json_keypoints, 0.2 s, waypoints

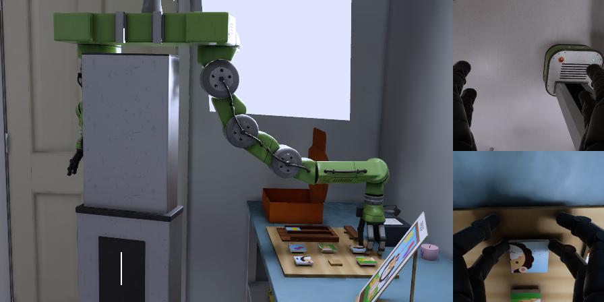R 263 -682 32, 0 0 -100, -96 -27 0, 63, tips 18 -39 147, 18 39 147, -18 32 148, -18 -31 149. L 355 392 188, 0 0 -100, 0 -100 0, 126, tips 18 74 147, 18 -74 147, -18 -74 147, -18 74 147. Base. Camera -1335 -558 560, 96 22 -14, 23 -97 3
{"right": {"points": [262.4, -682.0, 151.6, 302.3, -670.4, 31.7, 222.8, -693.0, 31.5], "thumb": [18.4, -39.2, 146.7], "index": [18.4, 39.5, 146.9], "middle": [-18.4, 31.6, 148.4], "ring": [-18.4, -31.2, 148.7]}, "left": {"points": [355.0, 392.1, 307.5, 354.9, 319.3, 187.4, 355.0, 465.4, 187.7], "thumb": [18.4, 74.0, 146.6], "index": [18.4, -74.1, 146.5], "middle": [-18.4, -74.1, 146.5], "ring": [-18.4, 74.1, 146.5]}, "base": [0.0, 0.0, 0.000]}

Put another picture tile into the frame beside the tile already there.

{"right": {"points": [261.6, -681.6, 158.4, 301.1, -670.2, 38.5, 222.3, -692.6, 38.3], "thumb": [18.4, -39.3, 146.7], "index": [18.4, 39.7, 146.8], "middle": [-18.4, 15.0, 145.0], "ring": [-18.4, -13.8, 145.2]}, "left": {"points": [354.8, 392.2, 307.6, 354.7, 319.3, 187.5, 354.8, 465.4, 187.7]}, "base": [0.1, 0.0, 0.000]}
